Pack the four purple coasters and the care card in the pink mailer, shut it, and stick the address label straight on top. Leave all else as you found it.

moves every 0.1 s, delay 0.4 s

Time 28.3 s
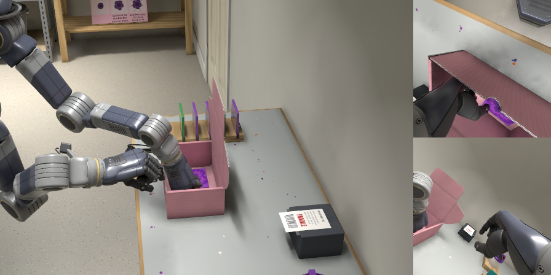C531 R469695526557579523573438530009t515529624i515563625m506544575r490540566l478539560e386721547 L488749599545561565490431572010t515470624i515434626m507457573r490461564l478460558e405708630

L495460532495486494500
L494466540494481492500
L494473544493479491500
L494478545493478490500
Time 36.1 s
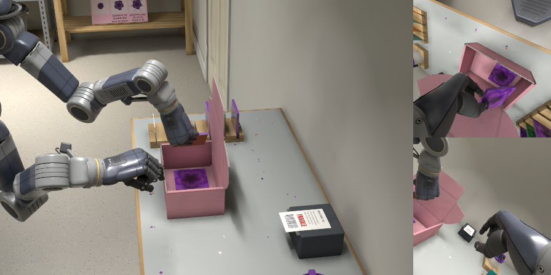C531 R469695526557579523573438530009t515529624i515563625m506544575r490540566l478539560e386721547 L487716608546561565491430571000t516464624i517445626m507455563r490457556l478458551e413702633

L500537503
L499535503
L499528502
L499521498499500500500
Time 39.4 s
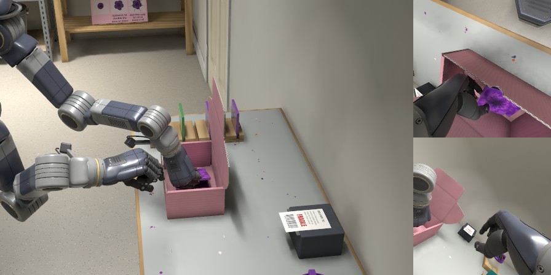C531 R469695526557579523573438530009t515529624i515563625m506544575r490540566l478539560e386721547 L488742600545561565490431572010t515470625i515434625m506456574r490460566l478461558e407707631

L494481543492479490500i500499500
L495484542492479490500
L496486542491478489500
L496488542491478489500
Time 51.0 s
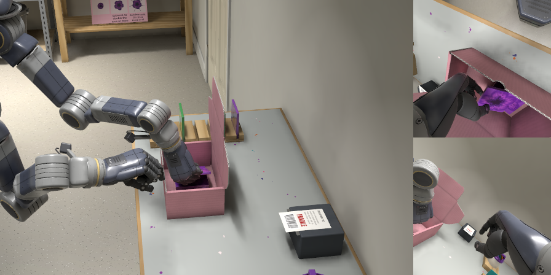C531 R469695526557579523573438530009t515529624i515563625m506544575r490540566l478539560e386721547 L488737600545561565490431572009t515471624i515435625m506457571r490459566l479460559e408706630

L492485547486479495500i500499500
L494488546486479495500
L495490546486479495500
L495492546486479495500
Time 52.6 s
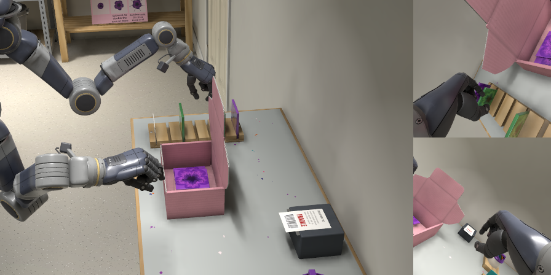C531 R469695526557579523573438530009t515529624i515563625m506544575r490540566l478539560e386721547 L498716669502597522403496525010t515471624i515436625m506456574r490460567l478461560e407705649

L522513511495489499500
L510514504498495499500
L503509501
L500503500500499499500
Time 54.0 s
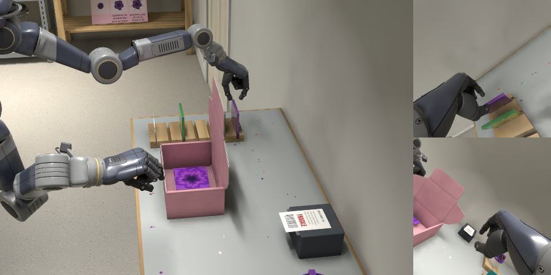C531 R469695526557579523573438530009t515529624i515563625m506544575r490540566l478539560e386721547 L522723682500600500401500486010t515471624i515436625m506456574r490460567l478461560e424683655

L499510500
L499521500500501499500
L498522500
L498516500
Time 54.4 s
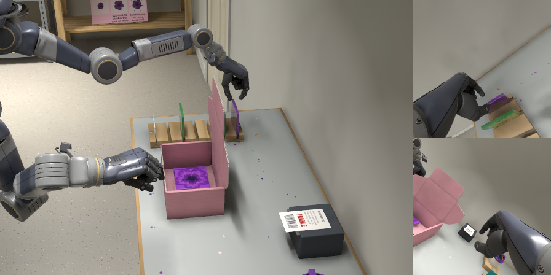C531 R469695526557579523573438530009t515529624i515563625m506544575r490540566l478539560e386721547 L522723681500600500401500486010t515471624i515436625m506456574r490460567l478461560e424683655

L498511499
L499507499
hold
hold
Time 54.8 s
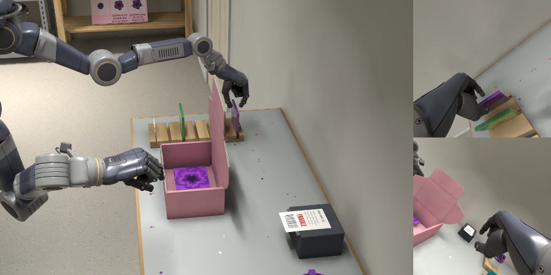C531 R469695526557579523573438530009t515529624i515563625m506544575r490540566l478539560e386721547 L523731682501600500401501487010t515471624i515436625m506456574r490460567l478461560e423685655

hold
L498499500
Lt500496500i500503500
hold
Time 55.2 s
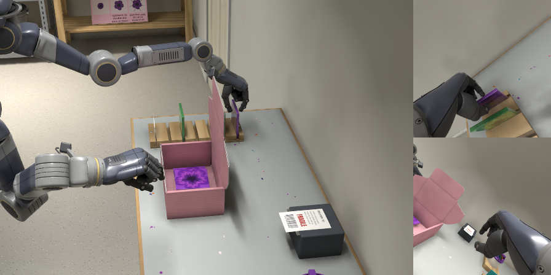C531 R469695526557579523573438530009t515529624i515563625m506544575r490540566l478539560e386721547 L523734682501600500401501487010t515471624i515436625m506456574r490460567l478461560e423685655

Lt500496500i500504500
Lt500496500i500504500
Lt500496500i500504500
Lt500496500i500504500
Lt500496500i500504500
Lt500498500i501504500
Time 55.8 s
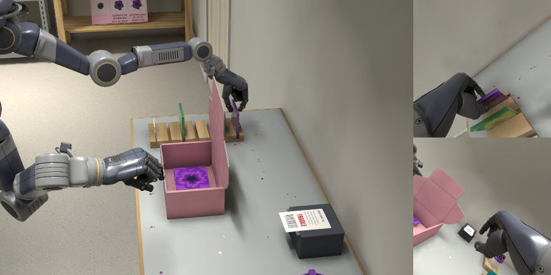C531 R469695526557579523573438530009t515529624i515563625m506544575r490540566l478539560e386721547 L522734682501600500401501487004t515467624i515438625m506457574r490460567l478461560e423685655

Lt500497499i500503499r500500499l500500499
Lt501492497i501507497m500500497r500500497l501500498
L499497499t501488496i501510496l501500497
L499489499t501489496i502510496m500500497r500500497
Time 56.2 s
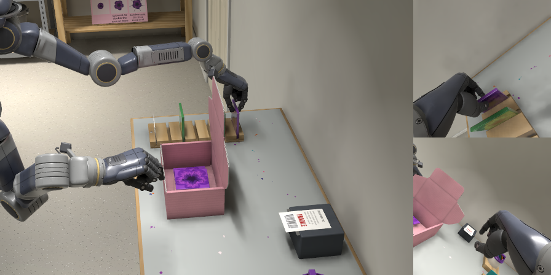C531 R469695526557579523573438530009t515529624i515563625m506544575r490540566l478539560e386721547 L522734682501600500401501487000t515463625i516442626m506457574r490460567l478461560e423685655

L498477499m500500497r500500497l501500497
L497465498501501500500i502510496m500500497r500500497
L495456495501503501500m500500497r500500497l501499498
L489450488501507501500m500500497r500500497l500500498
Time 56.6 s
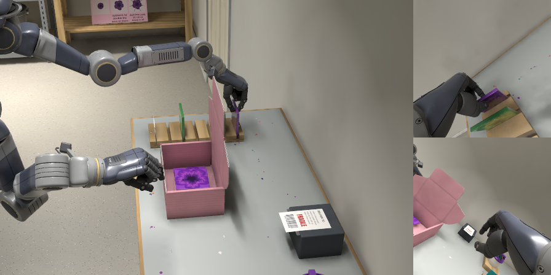C531 R469695526557579523573438530009t515529624i515563625m506544575r490540566l478539560e386721547 L522734682500600500401500487000t515462624i516444625m506456572r490460564l479461558e423685655

L482448482502511502500
L470456476504515505500m500500497r500499497l500500498
L460467471506519507500
L453481468507521509500m500500497l500499499
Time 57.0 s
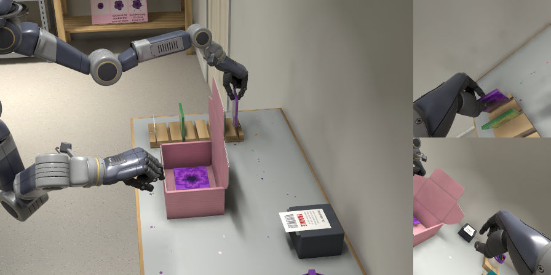C531 R469694526557579523573438530009t515529624i515563625m506544575r490540566l478539560e386721547 L522720681500600501401500489000t515462624i517444625m507456569r490460561l479461555e423684654

L450491467507521511500
L454500464508522512500m500499498r499499499l500499499
L460504462509523512500
L467506459509523512500
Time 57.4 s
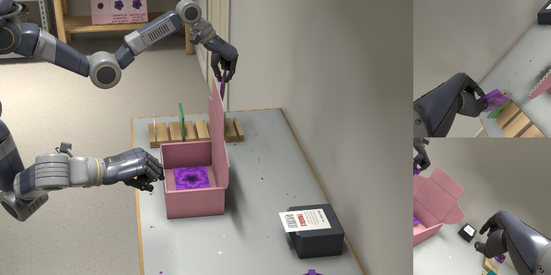C531 R469695526557579523573438530009t515529624i515563625m506544575r490540566l478539560e386721547 L507700669494599509401493515000t515462624i517444625m507456565r491460557l479460552e422688651

L474508458509523512500t502489497i501510497r500498499l500499499
L481510457509522511500
L487511456509522511500
L493511456508522511500
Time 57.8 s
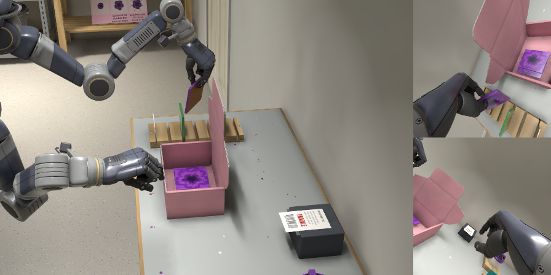C531 R469694526557579523573438530009t515529624i515563625m506544575r490540566l478539560e386721547 L490700656485596524412476540000t515462624i517444625m507455563r490459557l479459552e419694648

L498511456508522511500
L503512457509522511500
L506512458508522510500
L507512461507521510500
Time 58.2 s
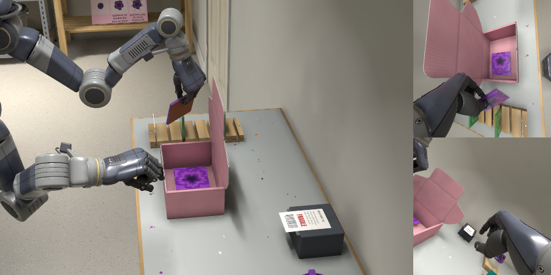C531 R469695526557579523573438530009t515529624i515563625m506544575r490540566l478539560e386721547 L481704638481588543435456562000t515462624i516443625m507455563r490457556l478458551e419695642

L508512465507519509500
L506513475505514506500
L502512486502508503500
L500507495
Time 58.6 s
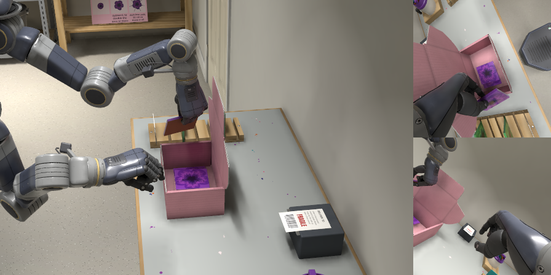C531 R469695526557579523573438530009t515529624i515563625m506544575r490540566l478539560e386721547 L483710617486577562472437572000t515462624i516443625m507455563r490457556l478458551e425687630

L499501499500501500500
L499499501
hold
hold
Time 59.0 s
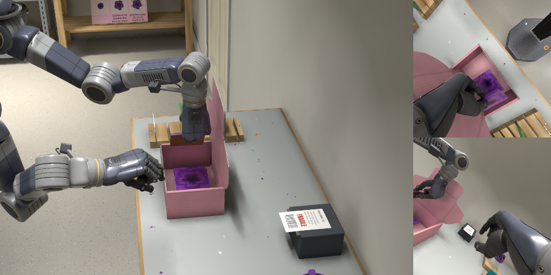C531 R469695526557579523573438530009t515529624i515563625m506544575r490540566l478539560e386721547 L485715608491572569491430571000t515462624i516443625m507455563r490457556l478458551e426682625

hold
hold
L498499502
hold
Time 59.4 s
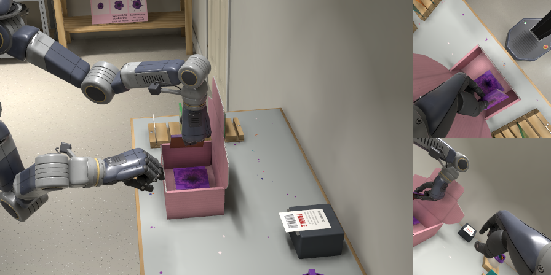C531 R469695526557579523573438530009t515529624i515563625m506544575r490540566l478539560e386721547 L486715608492572569491430571000t515462624i516443625m507455563r490457556l478458551e426682624

hold
hold
L499511501
L500525502
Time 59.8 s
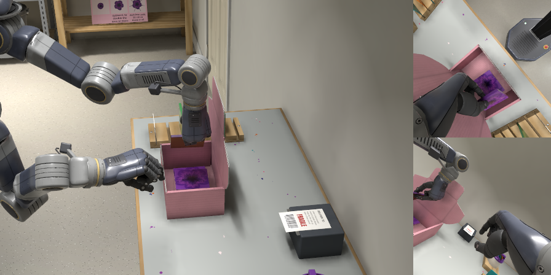C531 R469695526557579523573438530009t515529624i515563625m506544575r490540566l478539560e386721547 L486715608492572569491430571000t515462624i516443625m507455563r490457556l478458551e426682624

L500534503
L501536502
L500530500499499500500
L499520497
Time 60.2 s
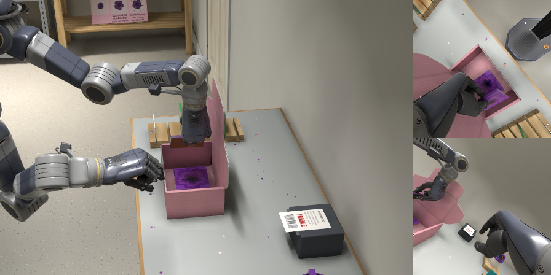C531 R469695526557579523573438530009t515529624i515563625m506544575r490540566l478539560e386721547 L486717608492572569491430571000t515462624i516443625m507455563r490457556l478458551e426683624

L499517492
L500517488
L500516489
L500515492
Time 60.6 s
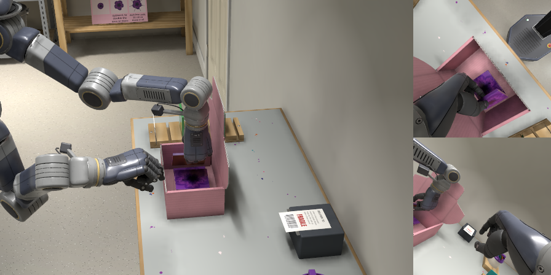C531 R469695526557579523573438530009t515529624i515563625m506544575r490540566l478539560e386721547 L486732609491572569491430571000t515462624i516443625m507455563r490457556l478458551e424687624

L500509496
Lt502492497
hold
hold
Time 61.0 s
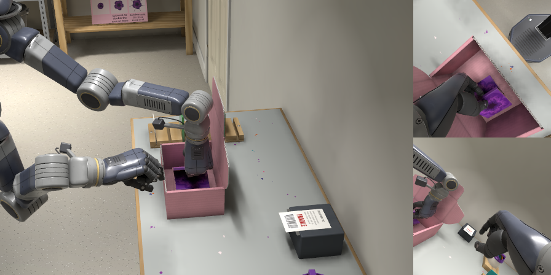C531 R469695526557579523573438530009t515529624i515563625m506544575r490540566l478539560e386721547 L487740604491572569491430571000t515461624i516443626m507455563r490457556l478458551e424686621

L498501500t501494498i502509497
Lt500498499i500503499
L499501501t500501500i500499500
L499502501t500502500i499498500
